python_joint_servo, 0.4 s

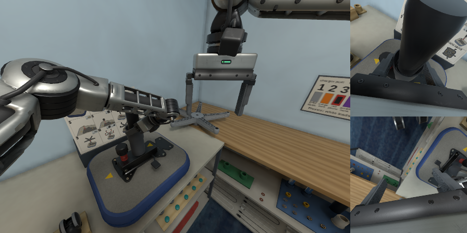R joints 134 25 -103 89 -50 98 -117, 395 -84 431, 0 0 -100, 0 100 0, 110. L joints 111 6 -127 74 -101 101 130, 559 193 266, 27 78 -57, 94 -33 0, 69. Torso joints 384. Base. Head 2 27. Camera 131 3 546, 89 3 -46, 3 -100 0
right.servo_j([2.345, 0.432, -1.792, 1.562, -0.877, 1.705, -2.044])
right.gripper.move(0.110)
left.servo_j([1.939, 0.106, -2.212, 1.296, -1.768, 1.767, 2.269])
left.gripper.move(0.069)
torso.move(0.384)
base.move(0.000, 0.000, 0.000)
head.move(0.031, 0.474)

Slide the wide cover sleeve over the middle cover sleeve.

right.servo_j([2.344, 0.431, -1.792, 1.560, -0.877, 1.706, -2.045])
left.servo_j([1.899, 0.096, -2.224, 1.282, -1.783, 1.750, 2.291])
left.gripper.move(0.068)
